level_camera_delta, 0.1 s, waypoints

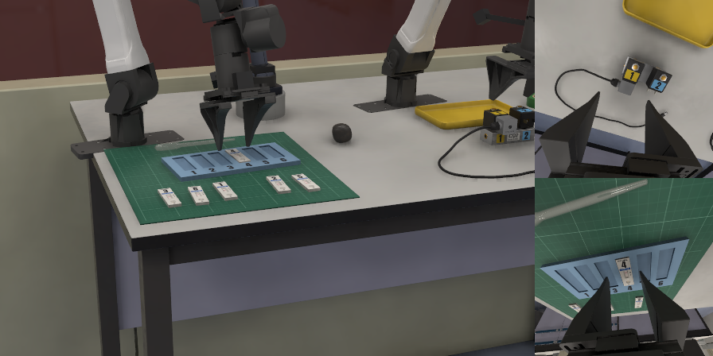R -60 465 1456, 13 95 -28, 91 -1 41, 50. L 425 394 1521, -8 100 6, 89 5 45, 75. Camera 1348, 0 34 94, 100 0 0

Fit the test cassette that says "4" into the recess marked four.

R506456497498500496500 L500500500
